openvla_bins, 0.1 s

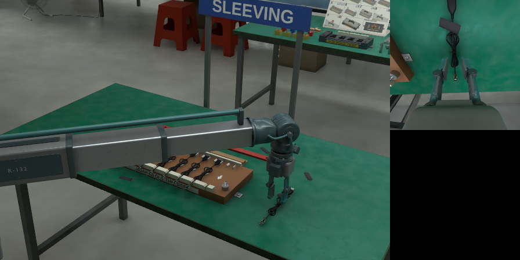R 250 198 1508, -1 89 45, 83 26 -50, 30. Base. Camera 903, 1 -89 -45

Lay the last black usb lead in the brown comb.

129 130 130 128 128 128 80 128 128 128
